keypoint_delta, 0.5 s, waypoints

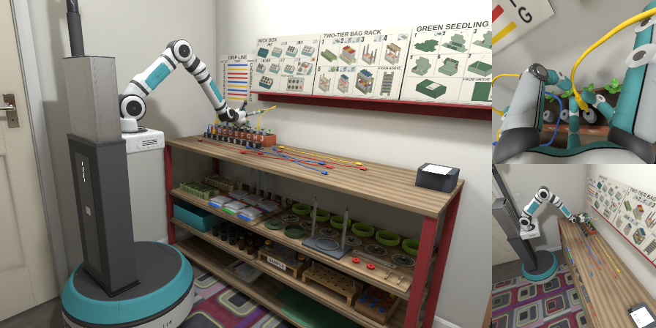R 9 255 1940, 47 21 86, 5 96 -26, 22, tips 0 -19 133, 112 -37 129, 12 16 133, -11 16 133, -113 -36 129. Base. Camera 1173, 1 27 96, 100 -2 0

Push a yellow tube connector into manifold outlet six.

R497512500501515496500486504t500500500i500500500m482495489r518498490l500500500 B500500500
